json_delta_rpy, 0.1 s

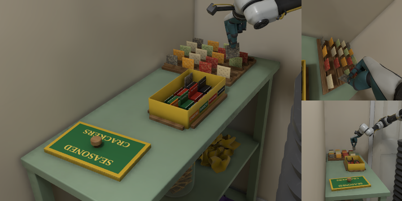R 345 -523 139, -6 -11 -99, 45 -89 7, 0, tips 15 39 124, 16 54 126, 7 45 63, -10 42 56, -22 41 51. Base. Camera 186 629 589, 33 -80 -50, -93 -35 -5

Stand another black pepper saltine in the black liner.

{"arm": {"position": {"x": 2.6, "y": 12.8, "z": 0.2}, "rotation": {"roll": 0.2, "pitch": 0.6, "yaw": 4.1}}}
